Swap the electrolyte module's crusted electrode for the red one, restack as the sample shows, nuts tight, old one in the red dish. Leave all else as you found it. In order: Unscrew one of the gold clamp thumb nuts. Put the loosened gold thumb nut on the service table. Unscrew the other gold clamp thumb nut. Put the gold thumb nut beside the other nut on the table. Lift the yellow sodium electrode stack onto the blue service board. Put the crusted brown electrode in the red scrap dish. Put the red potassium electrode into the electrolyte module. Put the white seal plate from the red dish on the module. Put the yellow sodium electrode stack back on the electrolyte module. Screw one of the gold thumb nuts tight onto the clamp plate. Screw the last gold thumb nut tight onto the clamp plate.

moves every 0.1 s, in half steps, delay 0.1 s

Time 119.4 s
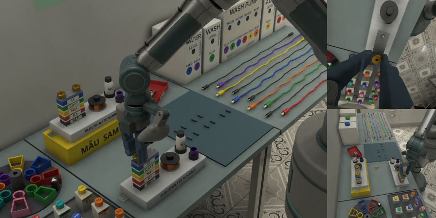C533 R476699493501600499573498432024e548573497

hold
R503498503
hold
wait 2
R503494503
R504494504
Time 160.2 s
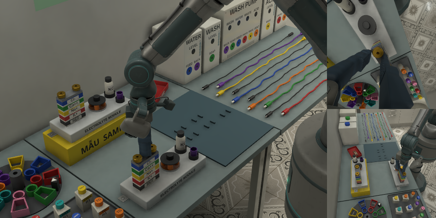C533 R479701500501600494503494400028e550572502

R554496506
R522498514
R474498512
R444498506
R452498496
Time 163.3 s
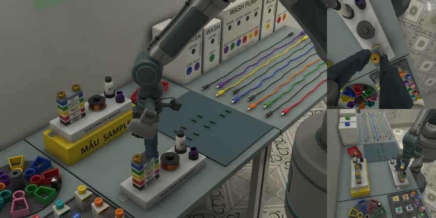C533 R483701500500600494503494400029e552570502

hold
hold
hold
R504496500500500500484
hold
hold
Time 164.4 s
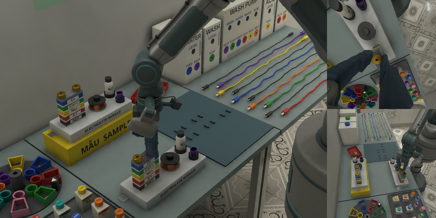C533 R483701501501600494503494400024e552571503

R498498500500532502500
R496498500500562500500
R492498503500590500500
R491498504500606500500
R491498506499606503500
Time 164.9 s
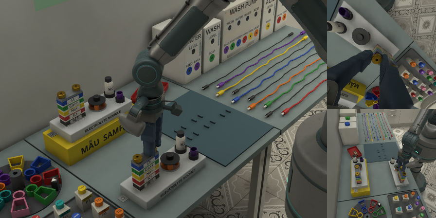C533 R481701502498600495456494410024e552570503

R493496504499584503500
R504498499500476500500
hold
hold
hold
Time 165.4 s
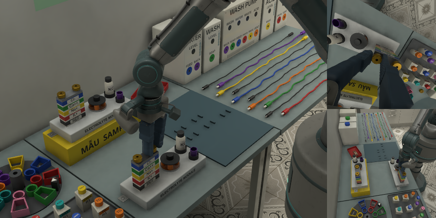C533 R481701502497600496442494419024e552570503

hold
R502498499500514500500
R499498498500528500500
R499500498498538501500
R499500501499540501500
R499498501499542501500
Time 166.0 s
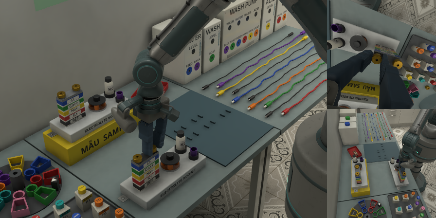C533 R481701502496600496431495428024e552570503

R499498502500542500500
R499498502500540500500
R499498502499534502500
R500498500499524502500
hold
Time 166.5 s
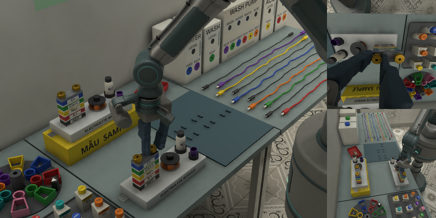C533 R480701503495600498412495452024e552570502

hold
hold
R502498501500500500500
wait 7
R502498501500500500516
hold
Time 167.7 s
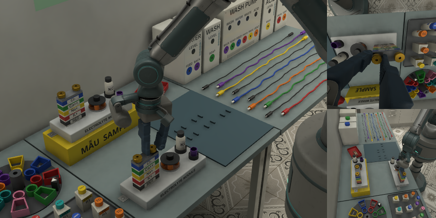C533 R480701503495600498410495456024e552570502

hold
hold
R504494500
R501482498499502502500
R498466495499498502500
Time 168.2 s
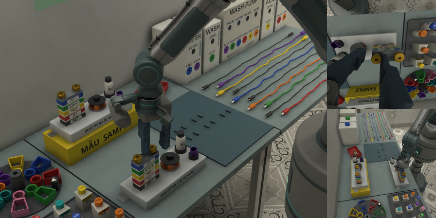C533 R480701503495600498410495456040e552570502

R502442490500480500500
R509428484503456499500
R516432477505426498500
R522446469507402497500
R523458464505388497500
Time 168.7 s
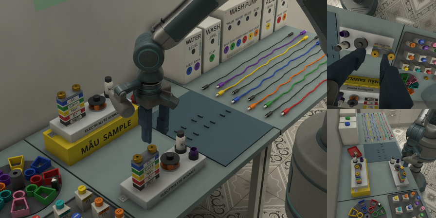C533 R481687499496600498432496427040e559565501

R524460463506386498500
R524460463504386498500
R524460465503392497500
R518468473502414496500
R515478482501440496500
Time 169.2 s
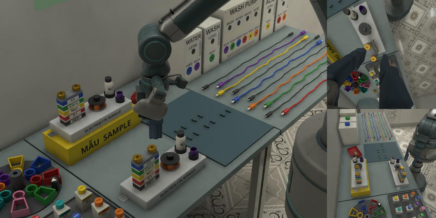C533 R487678490499600500521500402040e566561497

R508488492501466498500
R506492496500482500500
hold
hold
hold
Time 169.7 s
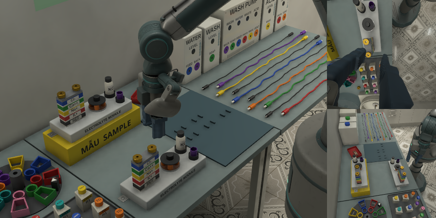C533 R488676488500600500543500410040e568560496

hold
hold
hold
hold
hold
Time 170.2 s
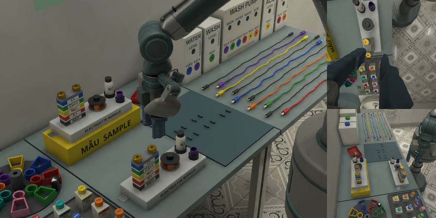C533 R488676488500600500543500410040e568560496

hold
hold
hold
hold
hold
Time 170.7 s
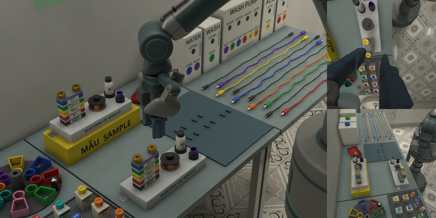C533 R488676488500600500543500410040e568560496

done
